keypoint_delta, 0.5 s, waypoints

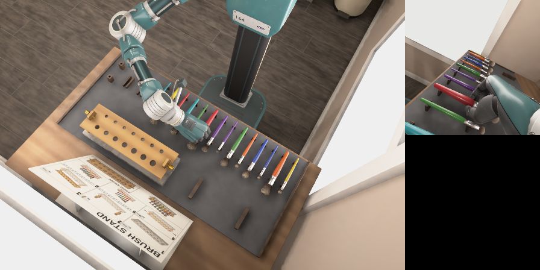R 57 1046 441, 26 96 15, 84 -14 -53, 5, tips 15 32 124, 15 60 125, 7 44 68, -10 40 60, -21 40 54. Base. Camera 1083, 5 92 38, 100 -6 0

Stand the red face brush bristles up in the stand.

R496449510492505468484505475t500511497i502491497m500500496r499502496l500501498 B500500500
